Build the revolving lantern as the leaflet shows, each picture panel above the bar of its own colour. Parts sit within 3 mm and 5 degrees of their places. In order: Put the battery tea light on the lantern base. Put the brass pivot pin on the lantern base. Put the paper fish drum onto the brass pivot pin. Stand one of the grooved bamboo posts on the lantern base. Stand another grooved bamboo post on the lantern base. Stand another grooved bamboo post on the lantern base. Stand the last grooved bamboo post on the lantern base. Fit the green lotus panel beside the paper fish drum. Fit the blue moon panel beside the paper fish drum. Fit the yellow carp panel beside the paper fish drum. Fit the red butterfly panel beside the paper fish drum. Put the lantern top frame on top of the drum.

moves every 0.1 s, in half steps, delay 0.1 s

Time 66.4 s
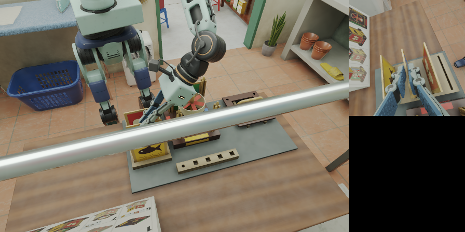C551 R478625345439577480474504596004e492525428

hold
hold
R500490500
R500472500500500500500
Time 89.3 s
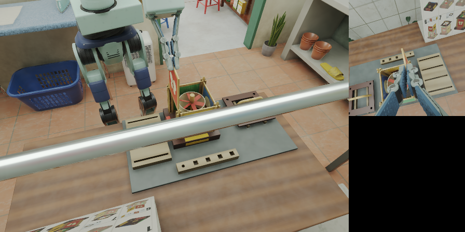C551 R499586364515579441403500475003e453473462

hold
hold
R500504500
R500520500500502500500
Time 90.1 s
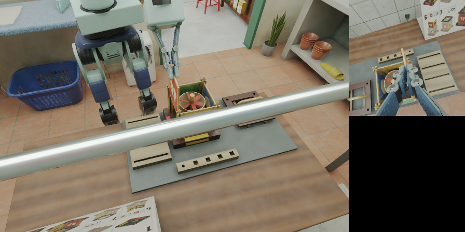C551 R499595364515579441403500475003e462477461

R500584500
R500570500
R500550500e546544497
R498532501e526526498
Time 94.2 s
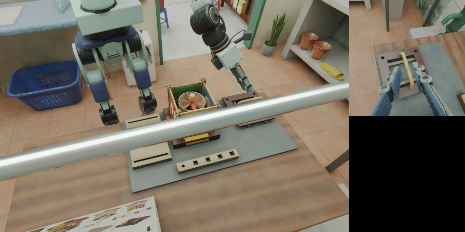C551 R565631388559579483519466408028e505523467

R506514498
hold
hold
R499500498
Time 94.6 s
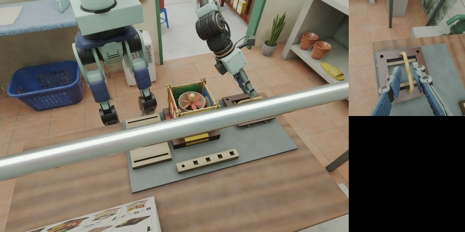C551 R567634387558580485524465409028e506527466

hold
hold
R505510496
R508520494
R511530491498500501500
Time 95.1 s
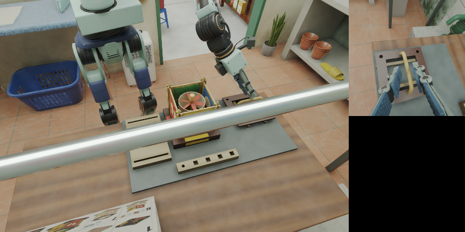C551 R567635386558580485524465409028e506527465

R511530491
R511524494
R506514495
R503506498
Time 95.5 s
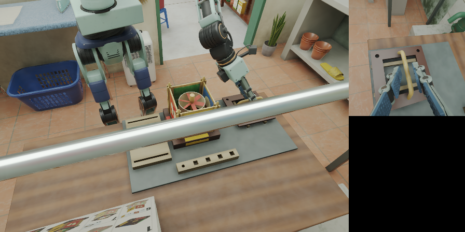C551 R570641385558580484524465410028e507533463

hold
hold
R500500500500500500472
hold
hold
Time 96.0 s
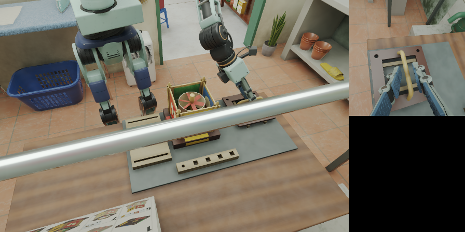C551 R570642385558580484524465410026e507533463

hold
hold
hold
R500496500
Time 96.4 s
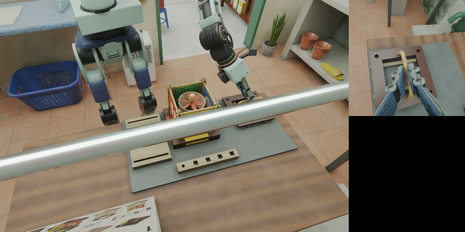C551 R570642385558580484524465410009e507533463

R498480501500502500500
R497460500500508500500
R497442500500520500500
R496432498500530500500e488452543
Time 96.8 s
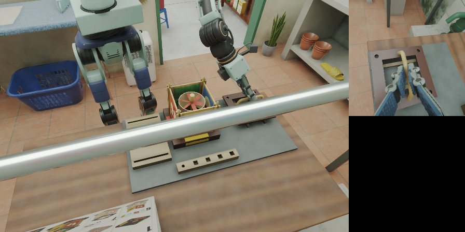C551 R569636384557580482520465409009e506527466

R493426498500536500500e484450548
R488424494500538500500e480448546
R482422494500538500500e478450543
R475424491500538500500
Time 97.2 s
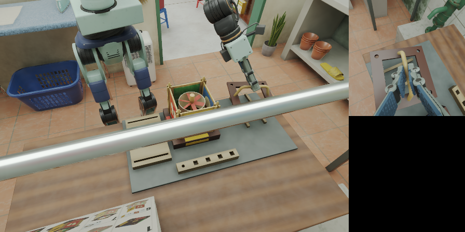C551 R568622384551580469498465406009e503519474

R469430489500538500500
R463432488500538500500
R456438486498538501500
R449444484498538501500
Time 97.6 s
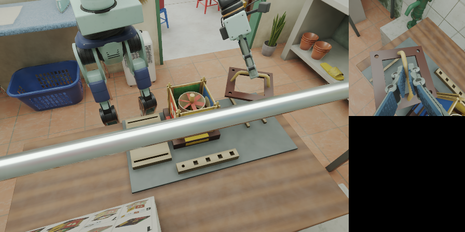C551 R561606382541580456472465411009e498511483

R444452483500538500500
R440458481500538500500
R433466479501538502500
R427472478500540503500e514538527
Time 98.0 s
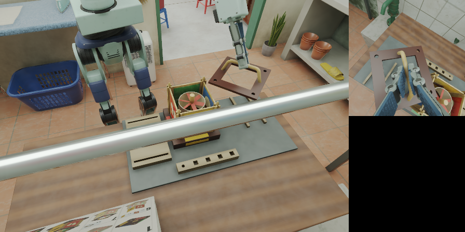C551 R549595378527580446448465422009e498513493

R424476478498540501500e514540522
R428482480500538500500e514536512
R424488478501538502500e515534503
R423494476500538503500
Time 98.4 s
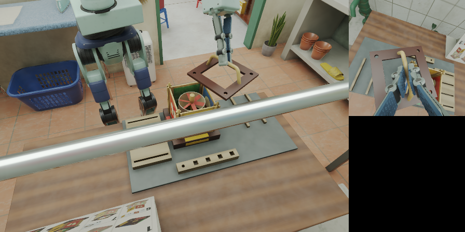C551 R533590373510580441427465440009e500519497

R427506478498538501500
R434520480500536500500
R452534487500532500500
R471542492500528500500
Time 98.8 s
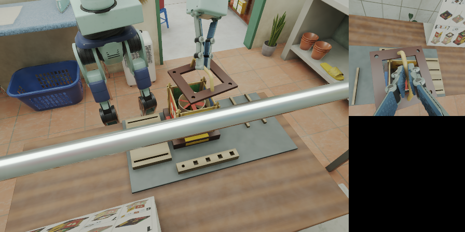C551 R518591368493580441414465463009e504527495

R488536497498518501500
R497526500501508502500
R498512501
hold
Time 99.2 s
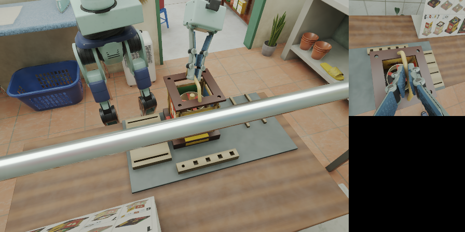C551 R514598367484580442410465476009e507535493

hold
hold
hold
R500502500498502501500
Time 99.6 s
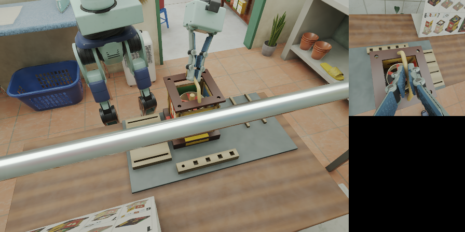C551 R514599367484580443410465476009e507535493

R502504499
R502508499
R499508498
R499508498
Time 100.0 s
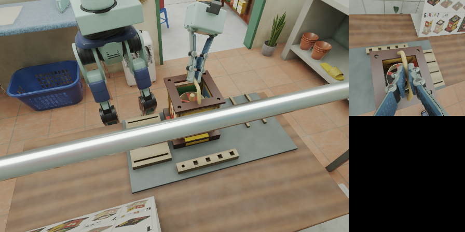C551 R514600367483580443410464477009e507536493

R500510500
R501510502
R501510502
R500510500
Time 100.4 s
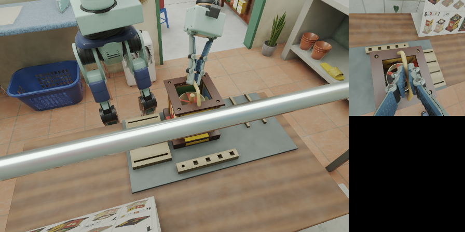C551 R514602367483580442409464477009e507537493

R500510500
R500506500
R500502500
hold
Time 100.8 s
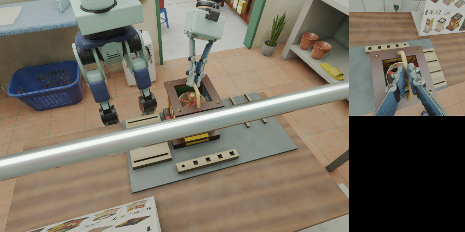C551 R514604367483580443410464477009e508538493

hold
R500502500499500498511
hold
R500500500
hold
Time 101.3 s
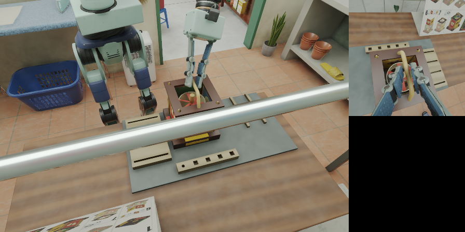C551 R514604367483580442409464477020e508538493

R502492503
R508478507
R511464511500500500540
R513456513501500502540
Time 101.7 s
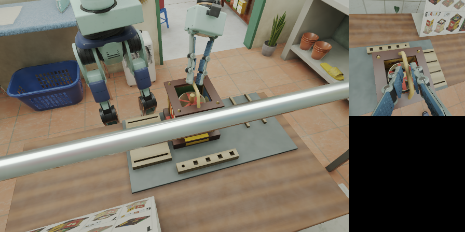C551 R515600369483580442409465477020e507537494

R509456511501500502540
R499464511500502500540
R495466509500502500540
R496456511500500500536
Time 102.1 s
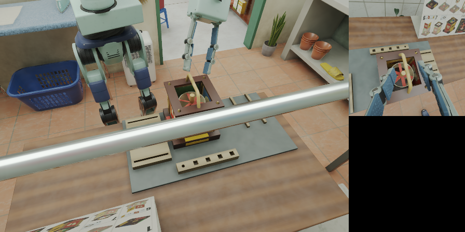C551 R516591371483580442409464478068e505533496

R498448514
R501446517
R503452513
R503470508
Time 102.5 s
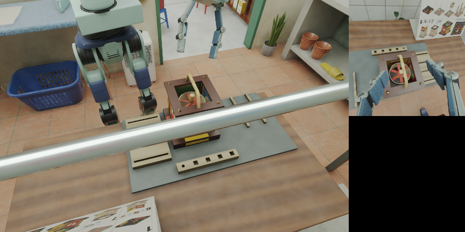C551 R516581374483580442409465477090e504529498

R502484503
hold
hold
R500500500
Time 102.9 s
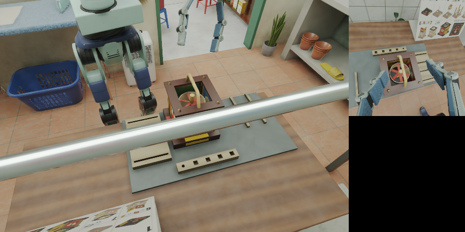C551 R516578375483580442409465477090e503527499

hold
hold
hold
hold
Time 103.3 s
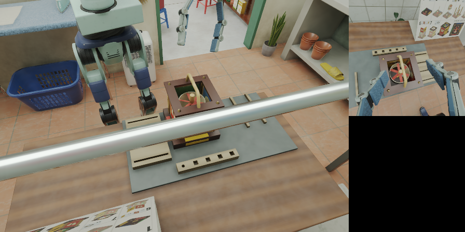C551 R516578375483580442409464477090e503527499

hold
hold
hold
hold
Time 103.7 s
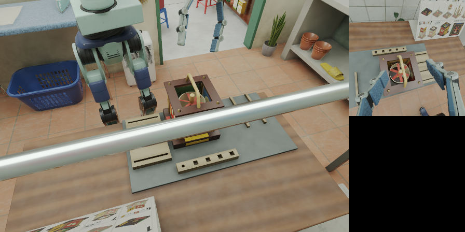C551 R516578375483580442409464477090e503527499

done
